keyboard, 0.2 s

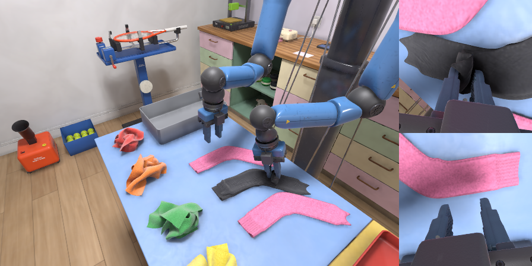R 34 505 627, 0 100 0, -83 0 -56, 40. L 237 578 505, 28 95 -13, -85 31 42, 19. Base. Camera 607, -2 62 79, 100 3 0

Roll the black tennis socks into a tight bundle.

L> z4
